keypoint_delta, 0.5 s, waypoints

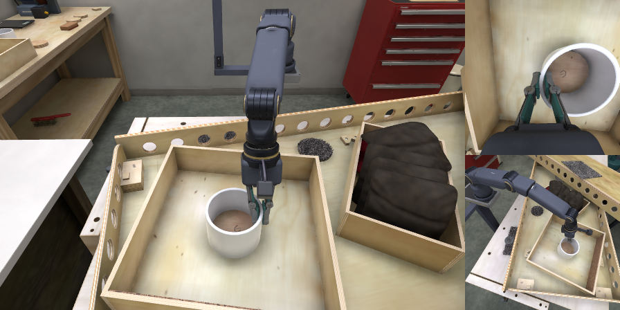R 56 448 324, 3 96 -28, -100 3 -2, 7. Camera 544, 0 66 75, 100 0 0

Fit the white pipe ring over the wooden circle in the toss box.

R499501499531499502473501501
